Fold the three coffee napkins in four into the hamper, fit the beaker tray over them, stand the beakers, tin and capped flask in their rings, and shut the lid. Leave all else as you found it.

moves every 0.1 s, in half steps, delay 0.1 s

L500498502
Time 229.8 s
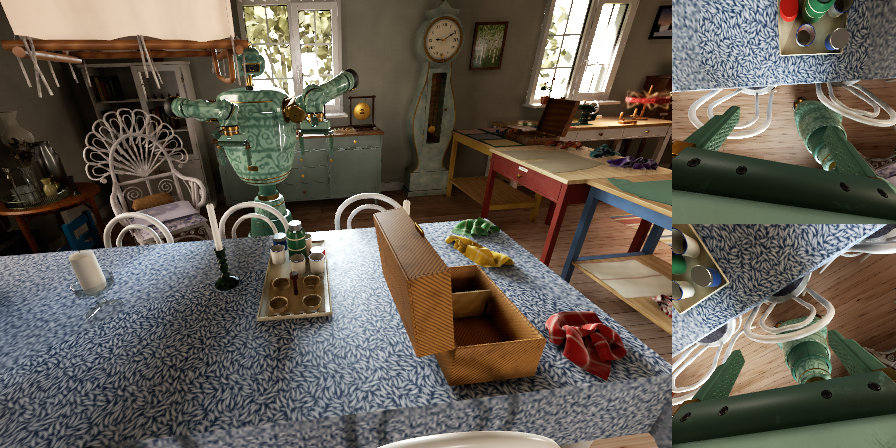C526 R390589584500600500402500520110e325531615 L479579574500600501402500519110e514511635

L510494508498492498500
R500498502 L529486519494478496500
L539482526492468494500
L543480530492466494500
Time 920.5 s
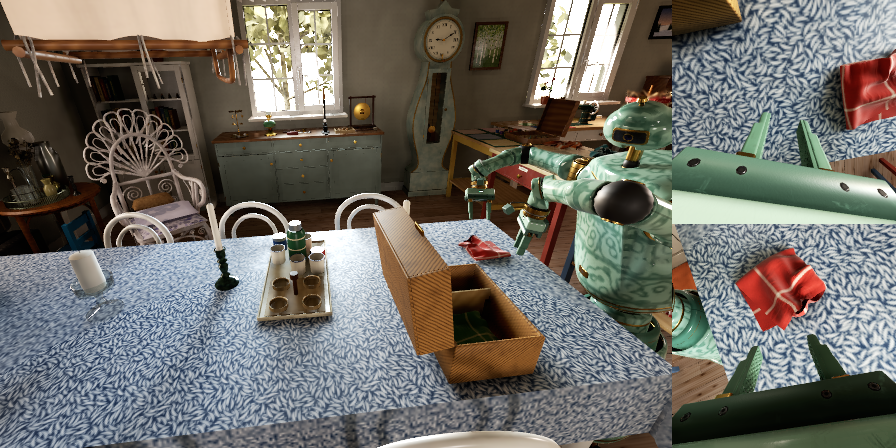C526 R650650558490582443401500517060e720596619 L646641476489599504527499596036e646566405

L502524582499468488500
L502524582501468488500
L500524580502470490500
L499526568502476494500
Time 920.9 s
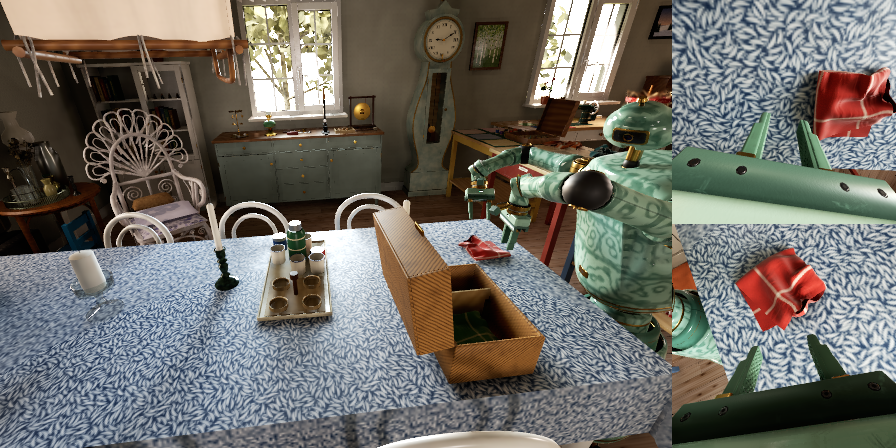C526 R650650558490582443401500517060e720596619 L646646494497600501503499600036e643567425

L499528558502484498500
L496526552502488500500
L496524548502490500500
L497516530
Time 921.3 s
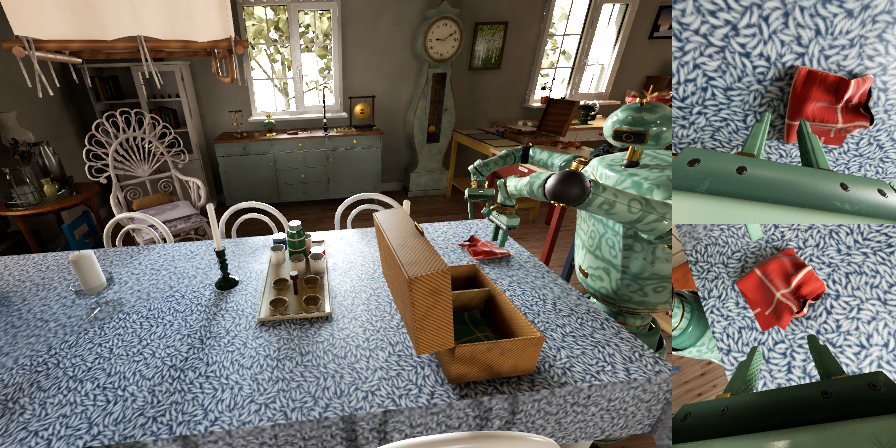C526 R650650558490582443401500517060e720596619 L646652507500600500489500599036e643572439

L498506508502498502500
L500498498
L500498498502500500500
hold
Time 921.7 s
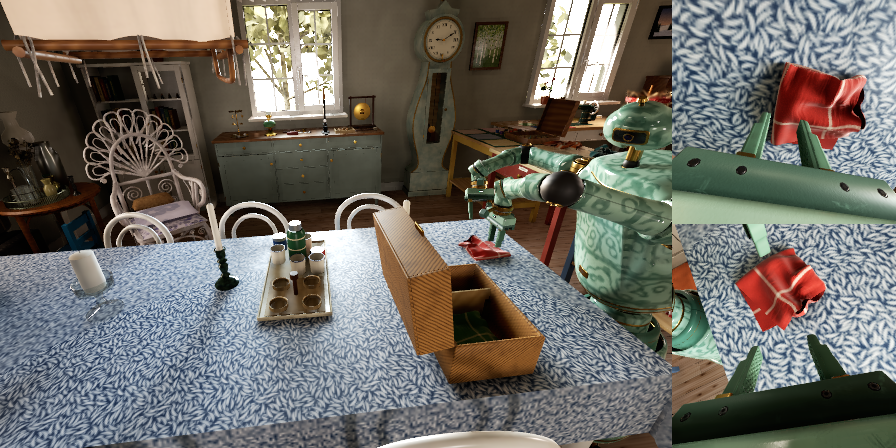C526 R650650558490582443401500517060e720596619 L646655511499600501486499599036e644573443

hold
L502512500500498500503
L504526502500494500500
L504534502500492500500
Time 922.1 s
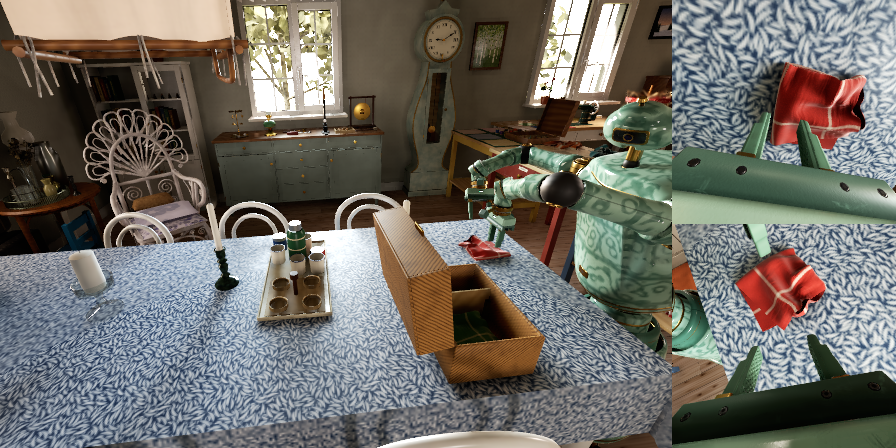C526 R650650558490582443401500517060e720596619 L646656511500600501485499599039e643574443

L504534500500494502500
L504528500
L502522500
L500520500
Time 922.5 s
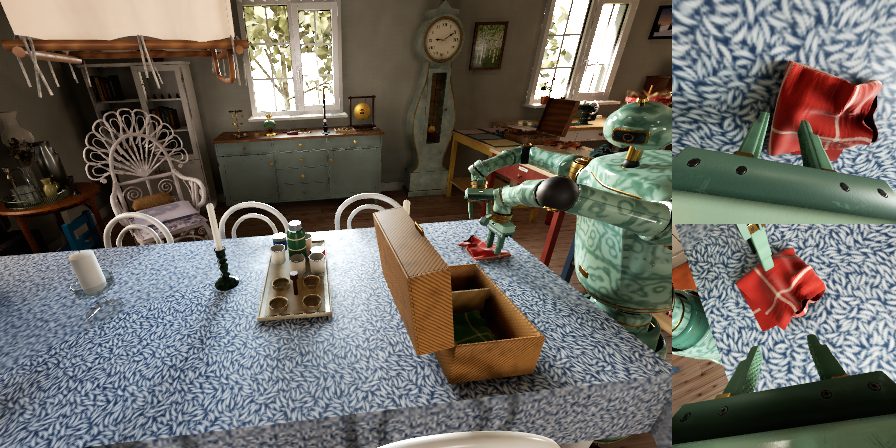C526 R650650558490582443401500517060e720596619 L647663511499600501481499598039e643578445

L500520500
L502512500
hold
hold
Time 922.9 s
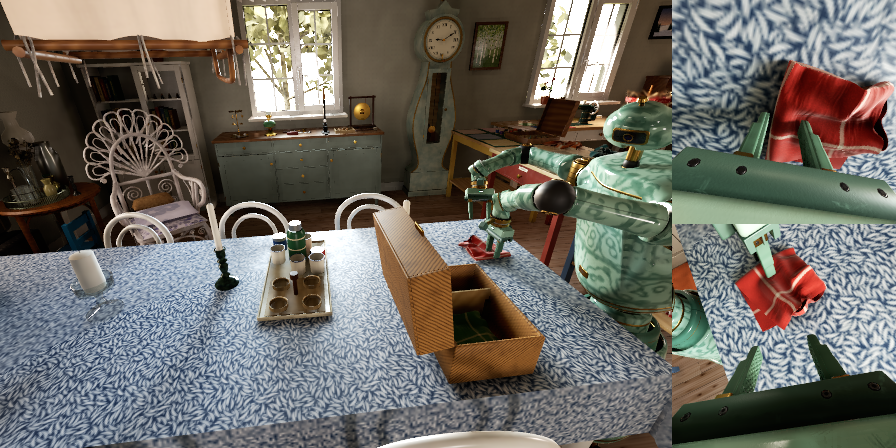C526 R650650558490582443401500517060e720596619 L647667512499600501481499598039e642580446

hold
L500500498
L500504500502498500500
L500508500
L502508500
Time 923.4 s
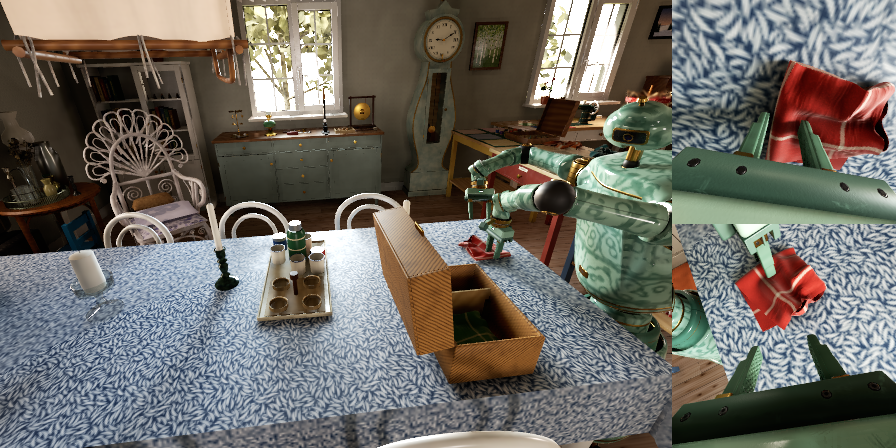C526 R650650558490582443401500517060e720596619 L647667512499600502481498598039e642581445

L502506500
L500506500
L500508498
L500508500
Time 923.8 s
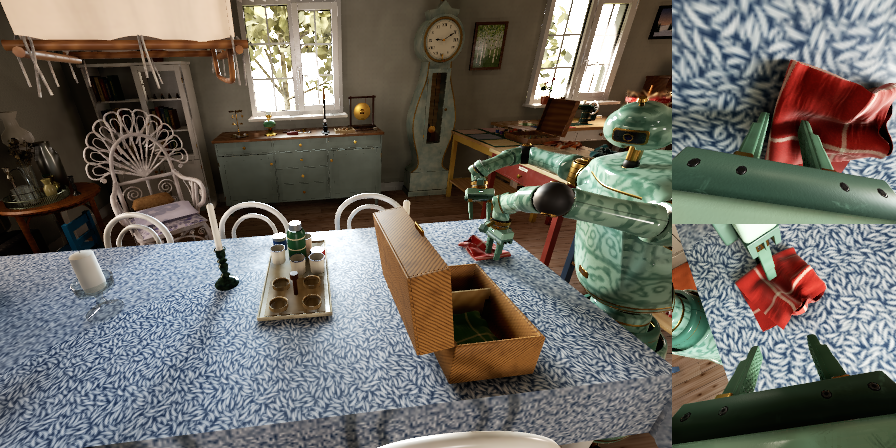C526 R650650558490582443401500517060e720596619 L646669512499600502480498598039e642582445

L502508500
L502508500
L500498500
hold
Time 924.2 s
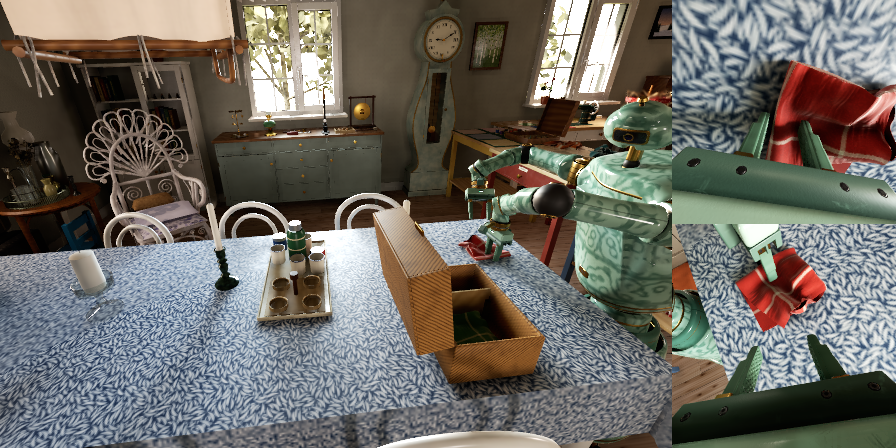C526 R650650558490582443401500517060e720596619 L646670512499600502480497598039e642582446

L502500500
hold
hold
hold
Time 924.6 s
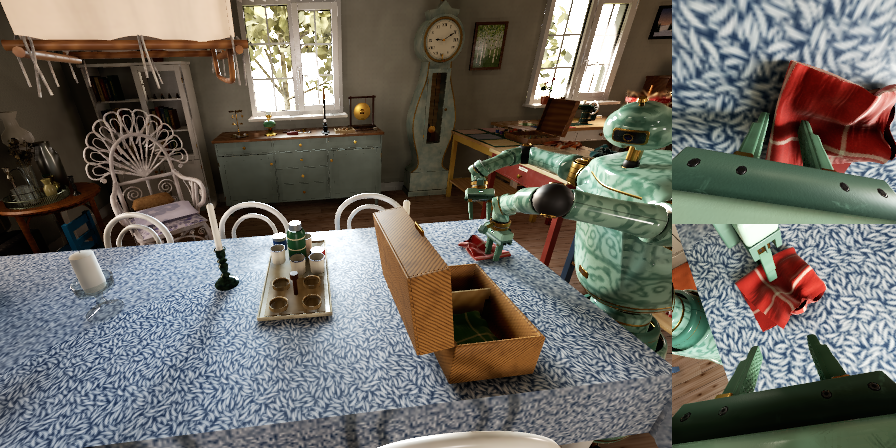C526 R650650558490582443401500517060e720596619 L647670512499600502480498598039e642582446

hold
L502502498500500498500
hold
L502502498498500500500
L502504500498500500500
hold
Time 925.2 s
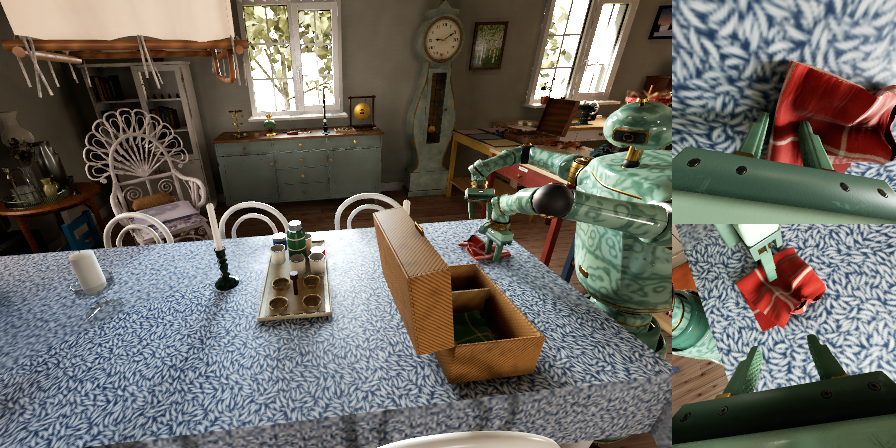C526 R650650558490582443401500517060e720596619 L647670512500600502480498598039e642583446

hold
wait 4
L500504498500502500500
hold
hold
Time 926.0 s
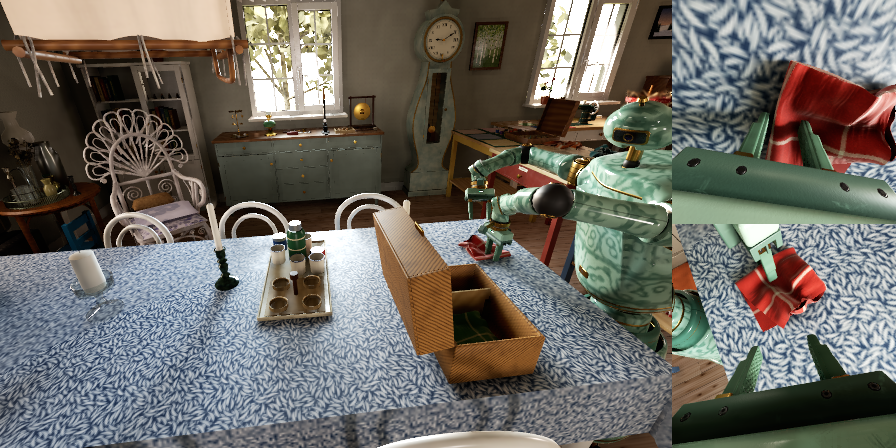C526 R650650558490582443401500517060e720596619 L647670512500600502481498598039e642583445

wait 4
L502504500500500500500
hold
hold
L502502500500500500493
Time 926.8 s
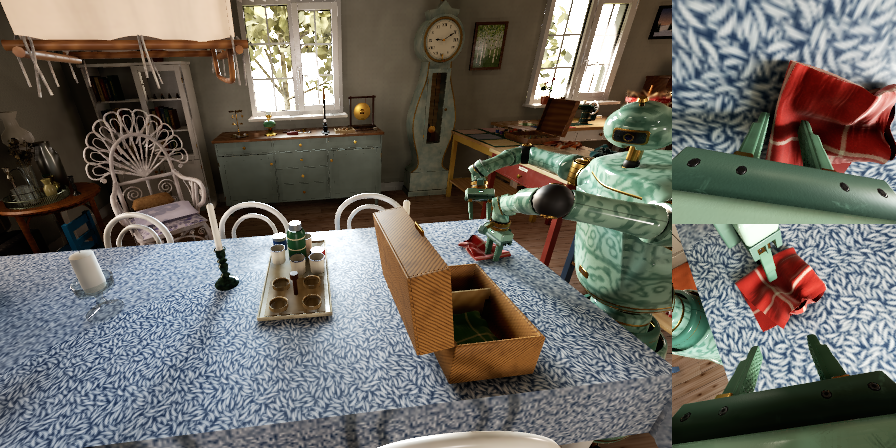C526 R650650558490582443401500517060e720596619 L647670512500600503481497598039e642583445

hold
L500504498
hold
L500502498498500500492
hold
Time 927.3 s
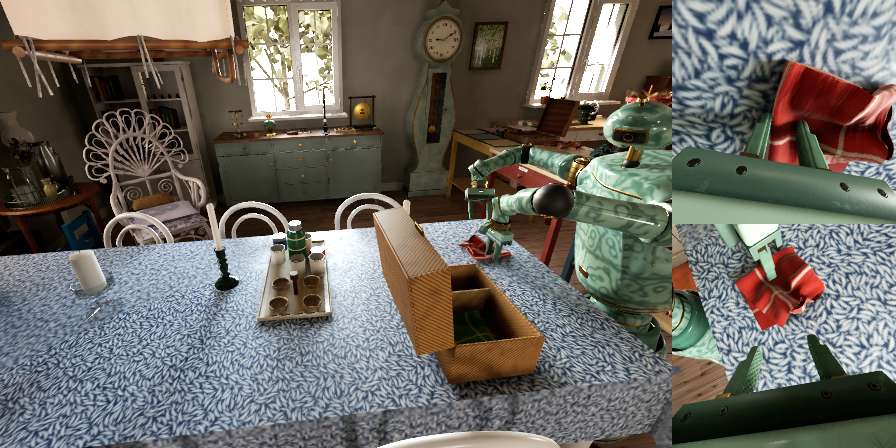C526 R650650558490582443401500517060e720596619 L647670512500600503481497598032e642583445

L502504500500500500493
hold
L502504500500500500493
hold
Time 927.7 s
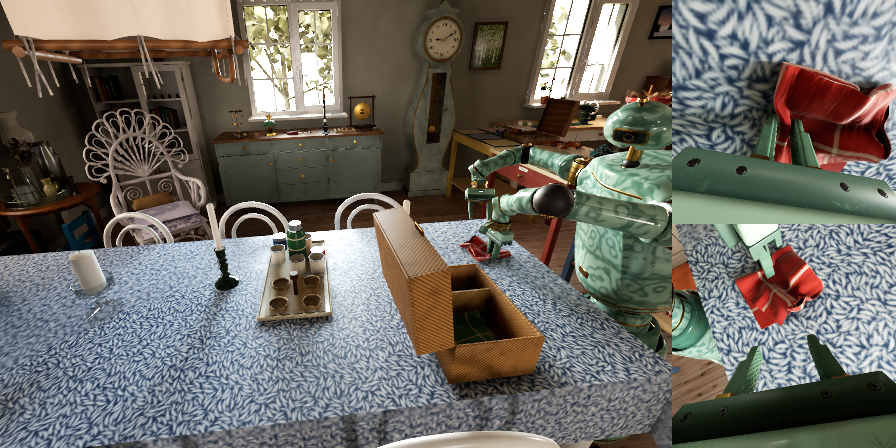C526 R650650558490582443401500517060e720596619 L647670512500600503481497598012e642583445

L500504500498500500494
L500504500498500500494
hold
hold
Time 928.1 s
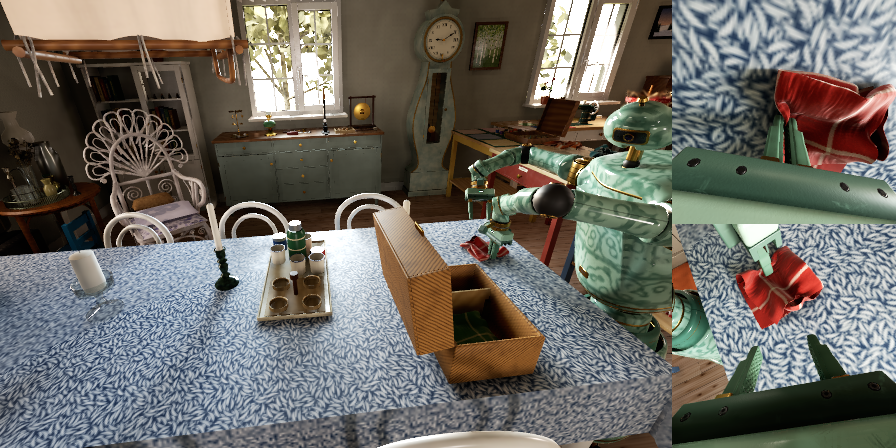C526 R650650558490582443401500517060e720596619 L647670512499600502481498598004e642583445

hold
L500502500
hold
hold
L502504500
hold
hold
hold
hold
hold
L500502498
hold
L500504500
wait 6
L502502500
hold
L500504500
hold
hold
hold
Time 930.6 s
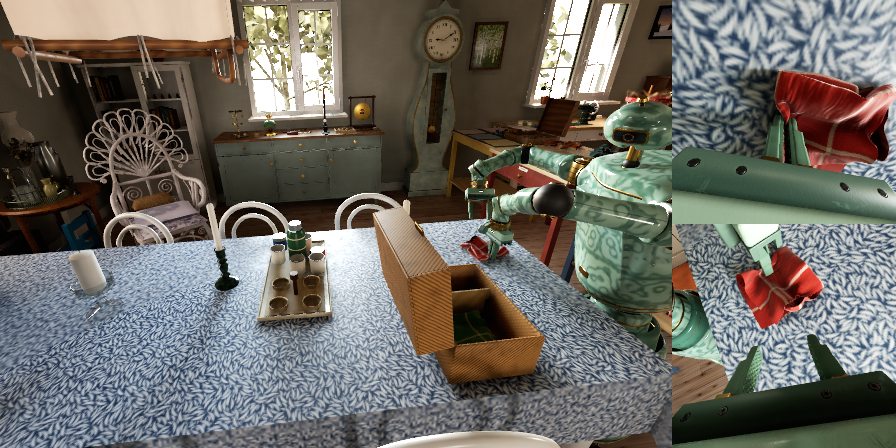C526 R650650558490582443401500517060e720596619 L647670512499600502481498598004e642583446

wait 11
L500502500
hold
hold
L502504500
hold
hold
hold
hold
hold
hold
hold
hold
hold
hold
L500498500
L502496498502500500500
L502496498502500500495
L502494498
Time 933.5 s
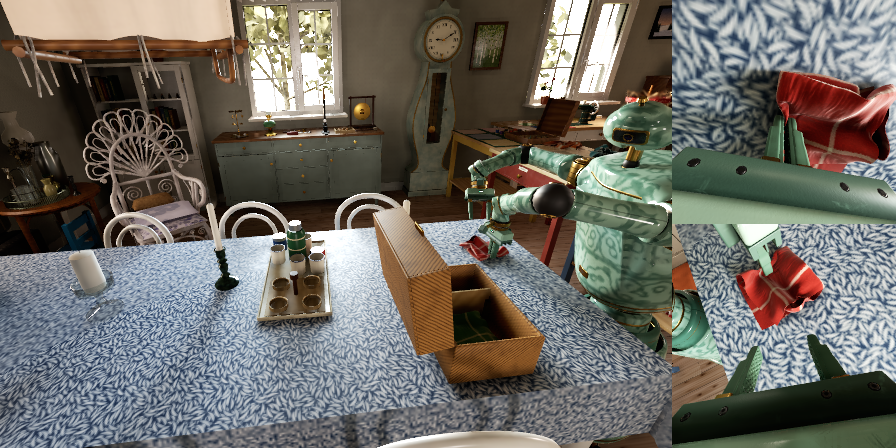C526 R650650558490582443401500517060e720596619 L647670512499600503481497598004e642582445

L500486500
L500482502
L500480500
L500478500
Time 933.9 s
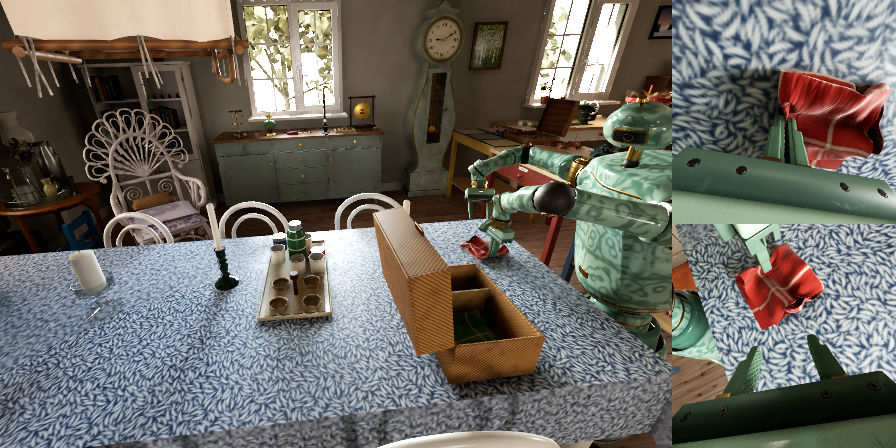C526 R650650558490582443401500517060e720596619 L647667512500600503481497598003e642581445

L502478500
L502478502
L500470502
L500462502498502498500
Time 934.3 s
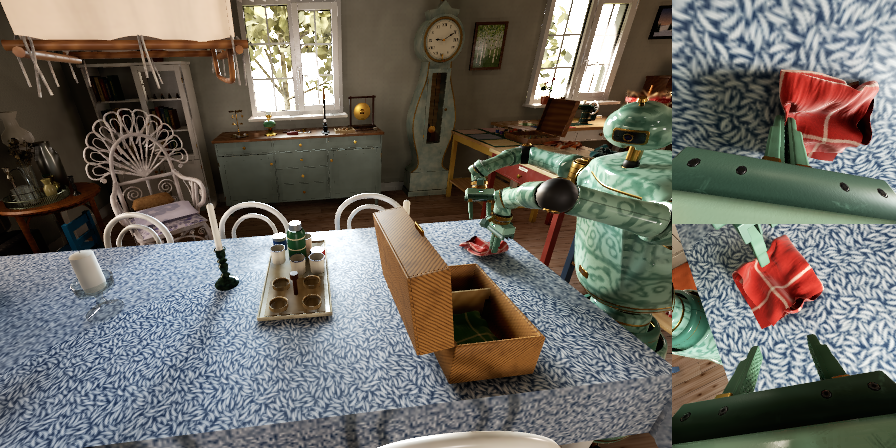C526 R650650558490582443401500517060e720596619 L647662512499600503481497598003e643577444

L500460502
L500460504
L498460504498500500500
L498458504
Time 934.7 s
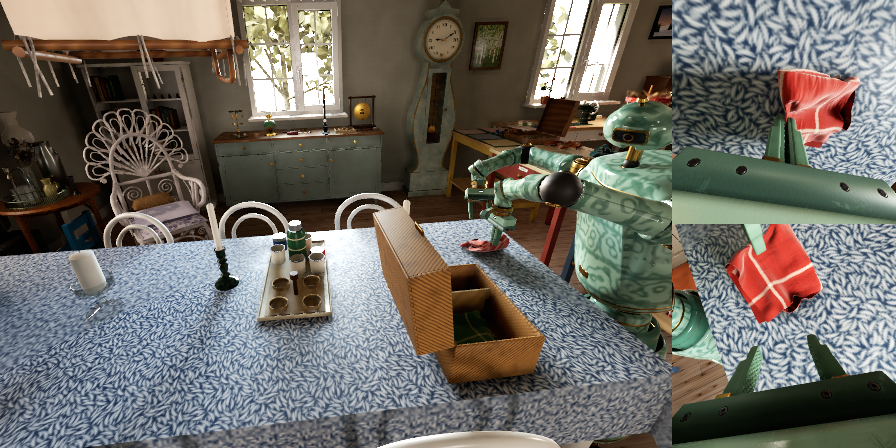C526 R650650558490582443401500517060e720596619 L646654513500600502482498598003e644572444

L500458504498502500500
L500458502498502500500
L500460498
L500458494500502500500
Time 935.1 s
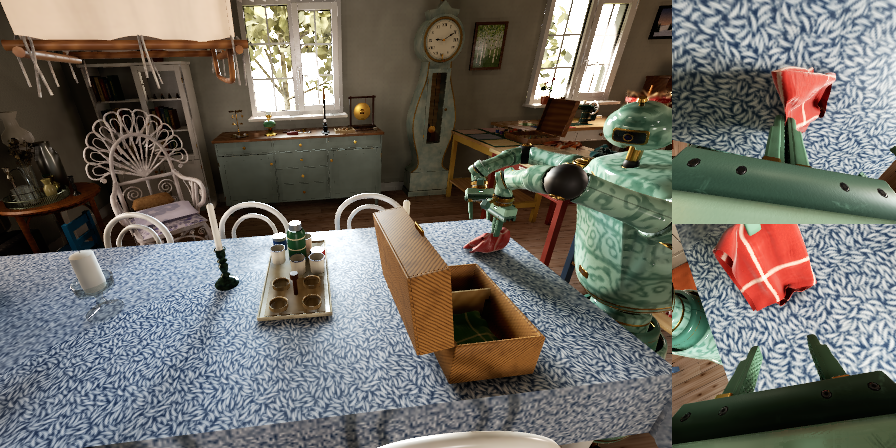C526 R650650558490582443401500517060e720596619 L646645513500600501482499598003e646567443

L500458492
L500458492498502500500
L502458492498502500500
L502456494500502500500
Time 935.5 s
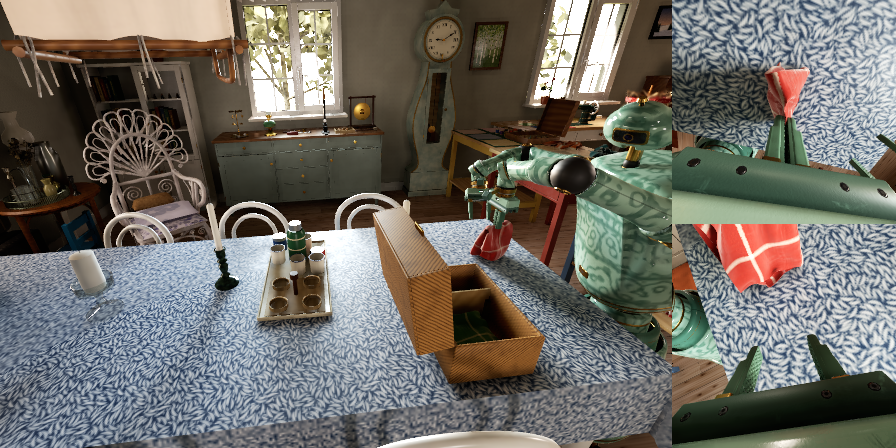C526 R650650558490582443401500517060e720596619 L646637512500600500484500599003e647564442

L500458492
L500458492500502500500
L500458492
L500460494500502500500
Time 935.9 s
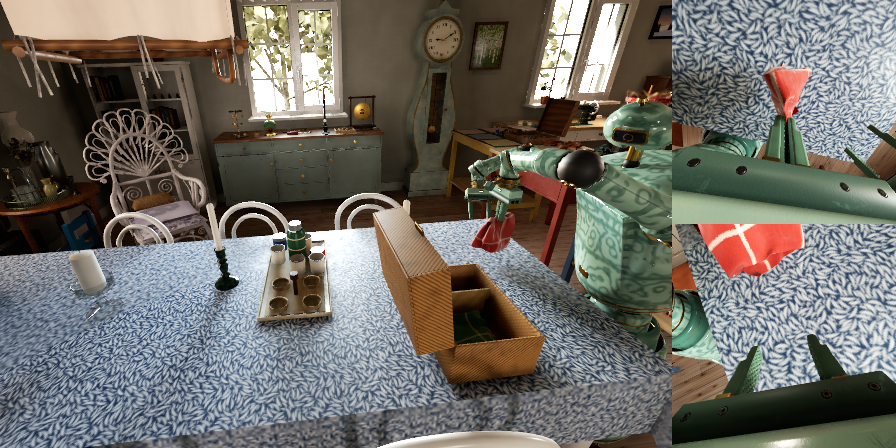C526 R650650558490582443401500517060e720596619 L645628511500600501485500599003e649559439

L502476496
hold
hold
hold
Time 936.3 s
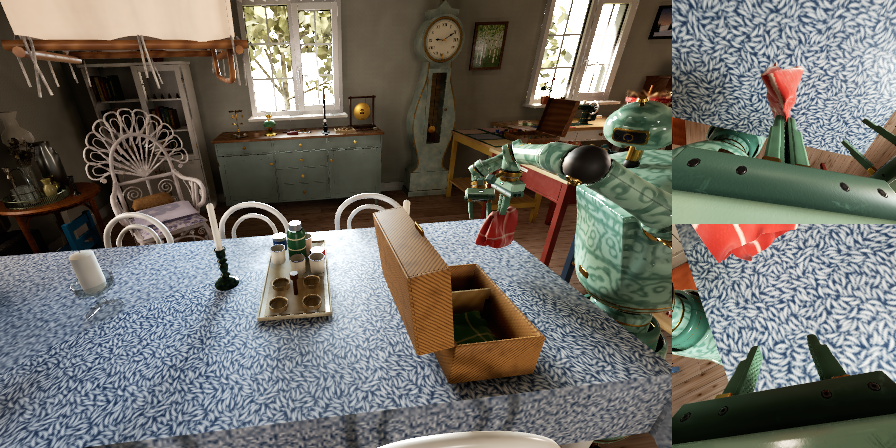C526 R650650558490582443401500517060e720596619 L645623510500600501486499599003e650556438

hold
hold
hold
hold
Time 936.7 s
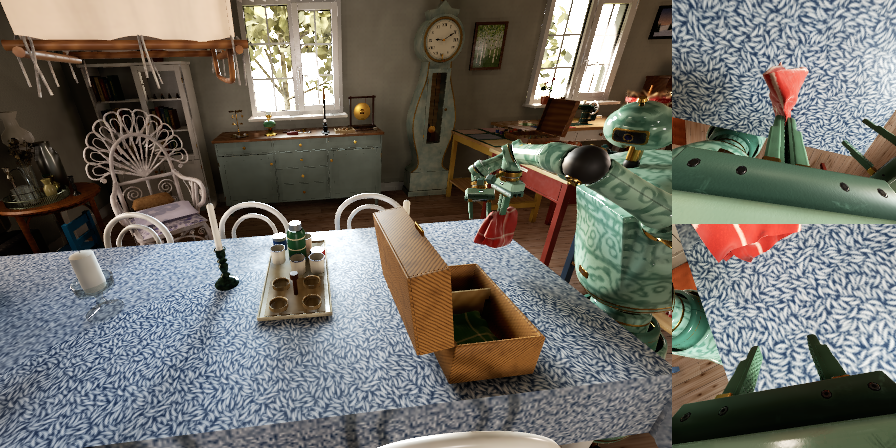C526 R650650558490582443401500517060e720596619 L645623510500600500486500599003e650556438

hold
hold
hold
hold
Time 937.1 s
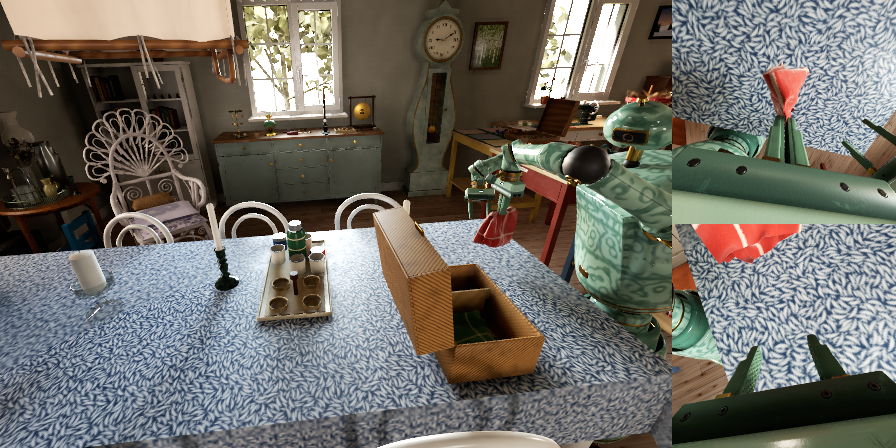C526 R650650558490582443401500517060e720596619 L645623510500600500486500599003e650556438

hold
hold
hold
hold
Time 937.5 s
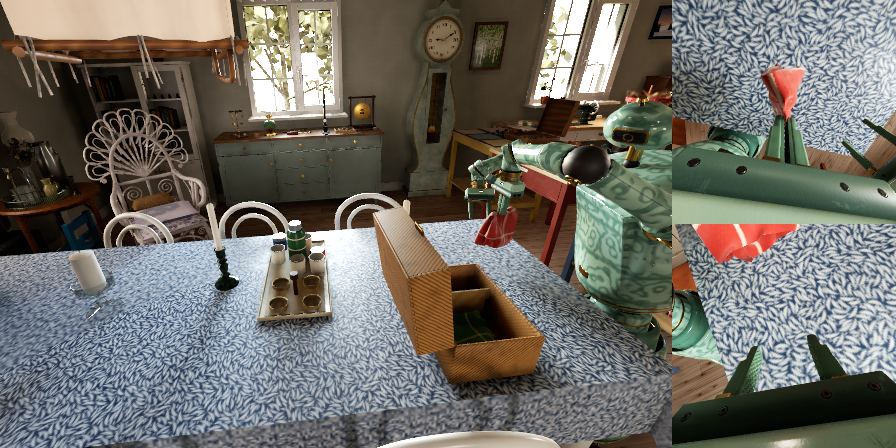C526 R650650558490582443401500517060e720596619 L645623510500600500486500599003e650556438

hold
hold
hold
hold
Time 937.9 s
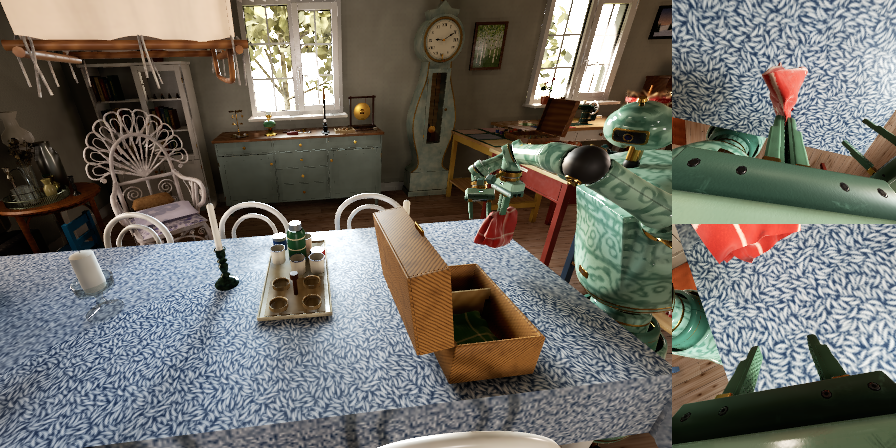C526 R650650558490582443401500517060e720596619 L645623510500600500486500599003e650556438

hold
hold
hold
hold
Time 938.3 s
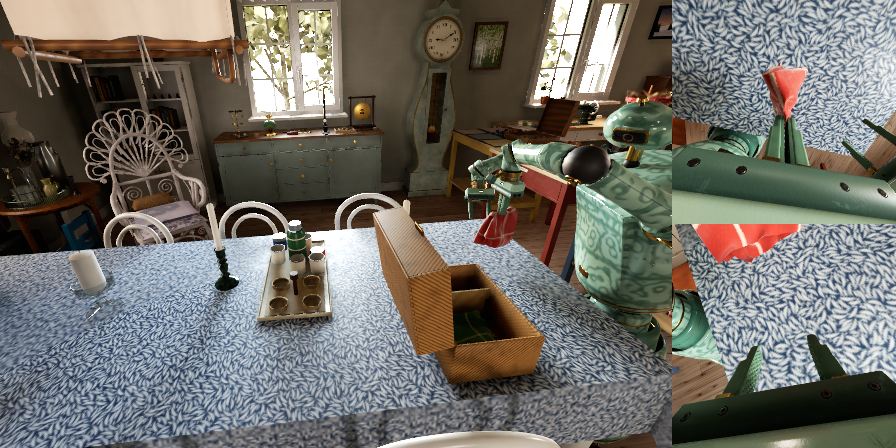C526 R650650558490582443401500517060e720596619 L645623510500600500486500599003e650556438

R503488488494504502480 L494486492500492502500
R507476478488510505500 L487474485502486504500
R509472472486512505500 L485468481502482506500
R509472472484512505500 L487470481500482506500
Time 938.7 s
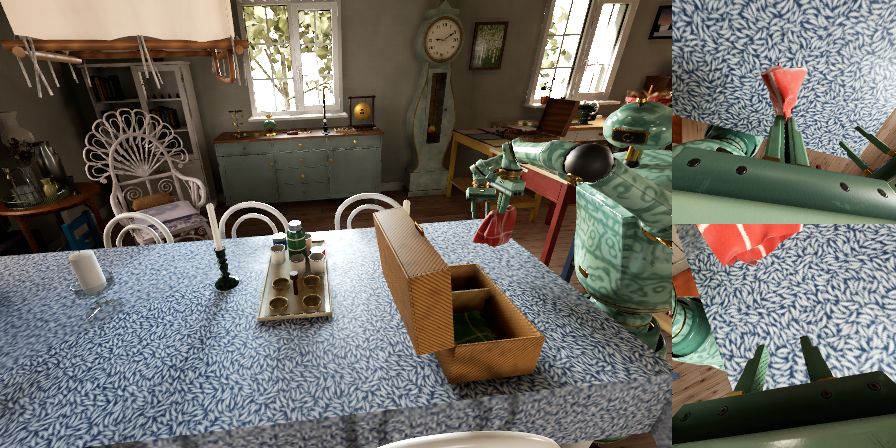C526 R650648556487579440402499520040e722596620 L644620508499600501481499598003e651554436

R507474474484510505500 L485472481500482504500
R507474476486510505500 L485472483502484504500
R505484484490506502500 L491482488502490504500
L498494496500496502500
